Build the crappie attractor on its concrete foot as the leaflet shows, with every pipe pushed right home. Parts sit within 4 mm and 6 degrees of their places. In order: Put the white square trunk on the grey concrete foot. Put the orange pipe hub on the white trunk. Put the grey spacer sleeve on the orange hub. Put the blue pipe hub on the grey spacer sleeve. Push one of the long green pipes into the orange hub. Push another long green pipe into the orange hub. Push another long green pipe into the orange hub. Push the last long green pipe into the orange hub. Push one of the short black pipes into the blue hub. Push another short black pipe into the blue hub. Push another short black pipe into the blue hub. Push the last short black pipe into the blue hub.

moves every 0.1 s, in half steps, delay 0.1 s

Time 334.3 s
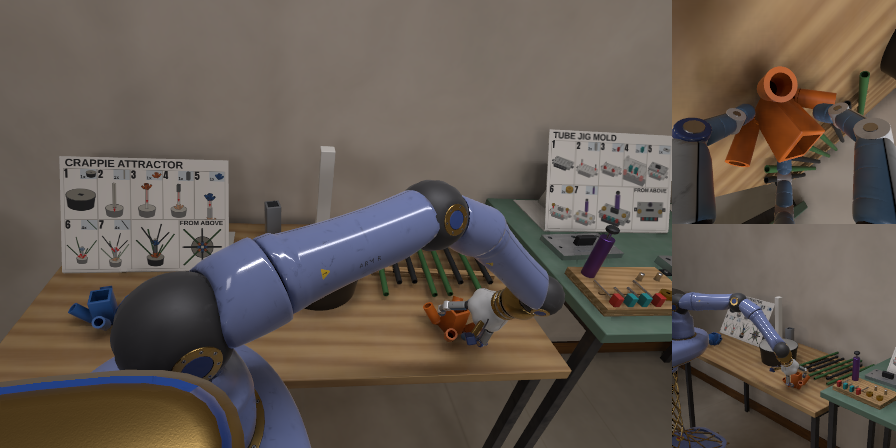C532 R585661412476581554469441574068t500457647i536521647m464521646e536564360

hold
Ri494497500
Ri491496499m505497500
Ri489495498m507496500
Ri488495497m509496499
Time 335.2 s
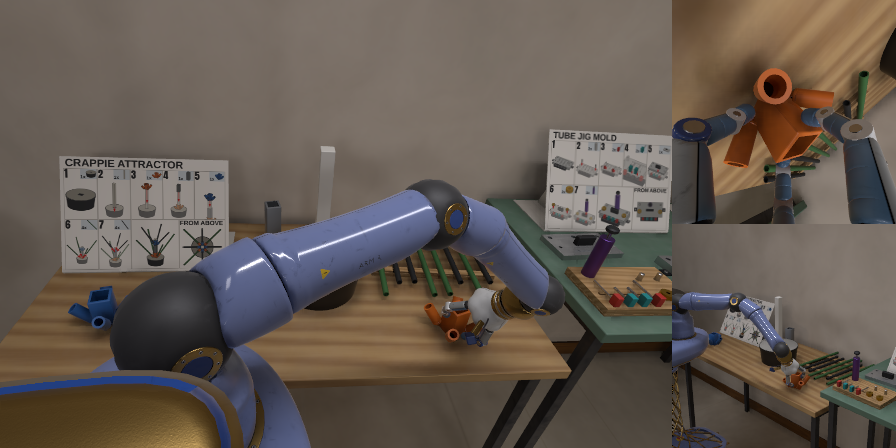C532 R585661412476580554468441574054t500457647i527514647m472515648e536563360

R500482500
R498456501
R492422506499500498500
R481398512495502497500
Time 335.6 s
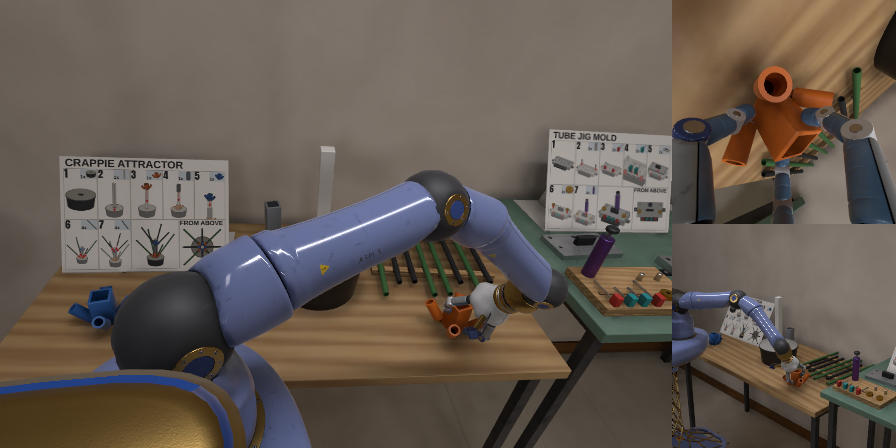C532 R585655412476581554469441574054t500457647i527513647m472513647e535560360

R463384524489504496500e438396531
R446382535485506494500
R434384542485508491500
R429388543485510491500
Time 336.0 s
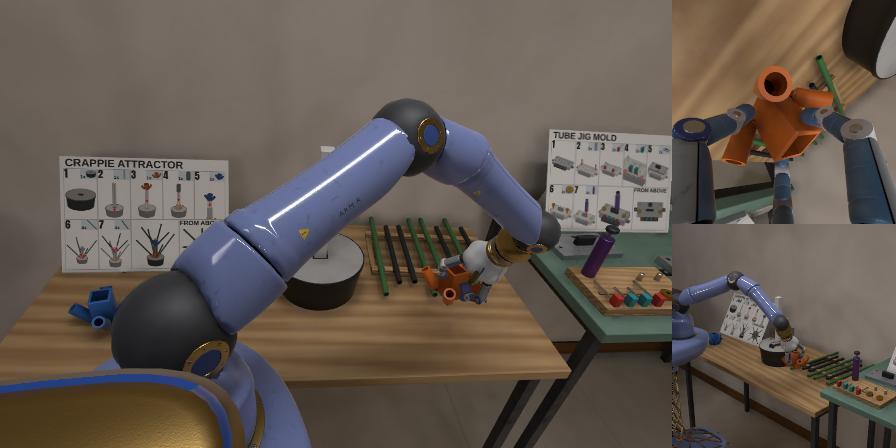C532 R575629419484586548469449580053t500457647i527513647m472513647e518533366

R428390541488512491500
R425390541491514492500
R424390539497514492500e400426492
R423392538499514493500
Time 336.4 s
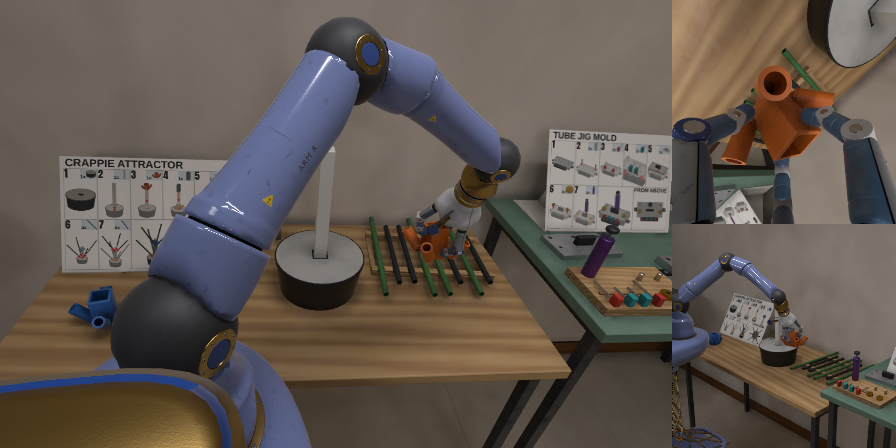C532 R560607427494589544474456586053t500457647i527513647m472513647e498516366

R421392536501514494500
R420392534505514496500
R419394533506512498500
R416396532508512501500
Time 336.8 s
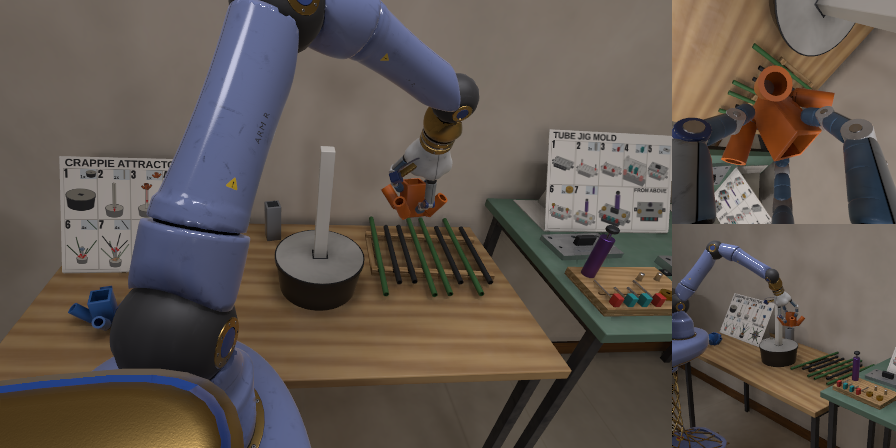C532 R543585434501588547481454587053t500457647i527513647m472513647e480503358

R413400532510512503500
R409404530511510504500
R404414529511506507500e456474450
R397422530510504510500e461478454
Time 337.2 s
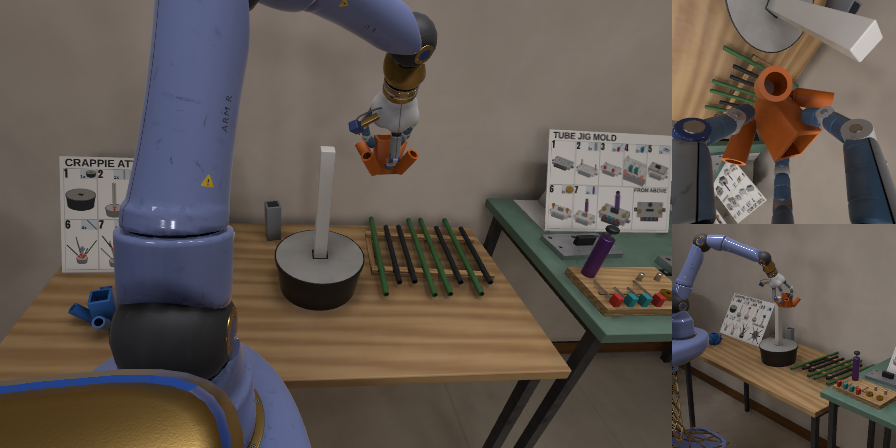C532 R524565440503585553489447584053t500457647i527513647m472513647e469496347

R397438530510502510500
R403452528509500511500
R419476523506498511500
R441498516503498508500
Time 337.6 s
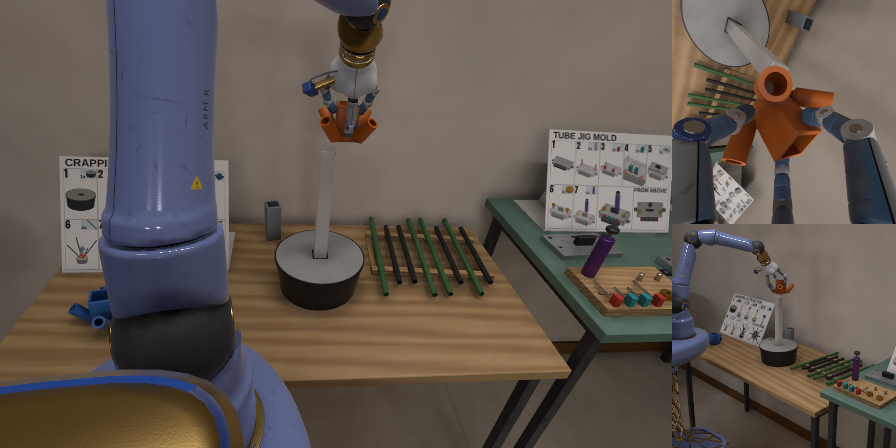C532 R506555445498582558494442581053t500457647i527513647m472513647e465493341

R468518507
R488526501
R500520500
hold
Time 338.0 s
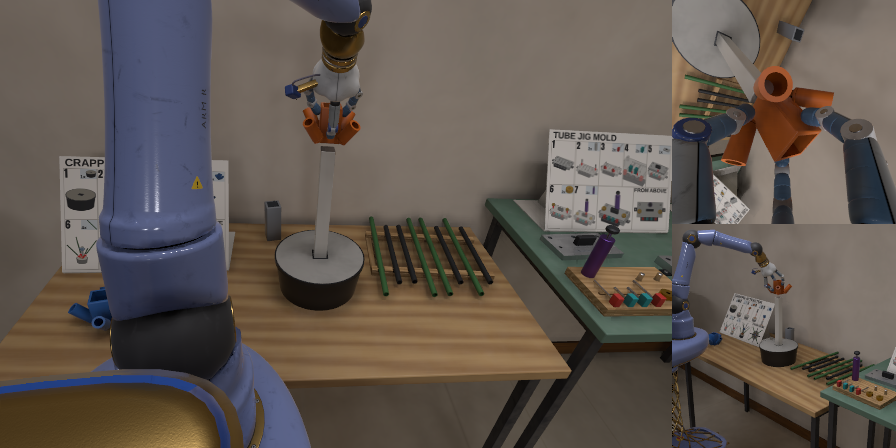C532 R500559447496581558494441581053t500457647i527513647m472513647e464493340

hold
hold
R499504498502498499500
R498508497502496499500
